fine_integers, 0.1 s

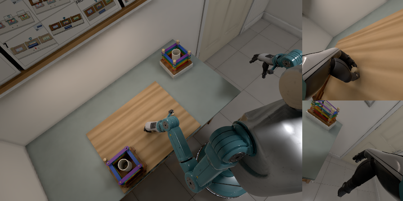R 414 -228 169, 0 0 -100, 100 0 0, 96, tips 15 -12 123, 21 106 124, 4 106 125. L 326 464 29, 2 4 -100, -41 -91 -4, 16, tips 15 -30 125, 22 -62 126, 4 -61 125. Base. Camera -4 452 1070, 45 -4 -89, -31 -94 -12
41402,-22751,16852,-22201,-22204,25,9600,1505,-1192,12311,2121,10562,12425,405,10615,12531,32558,46363,2882,-30302,6554,-154,1640,1500,-3025,12458,2155,-6205,12568,419,-6125,12506,0,0,0

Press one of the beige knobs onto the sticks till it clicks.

41422,-22742,16865,-22210,-22219,-1,9600,1501,-1189,12311,2123,10560,12426,403,10614,12531,32558,46350,2902,-30303,6556,-159,75,1500,-3225,12358,2055,-5705,12468,419,-5725,12506,-1,2,0
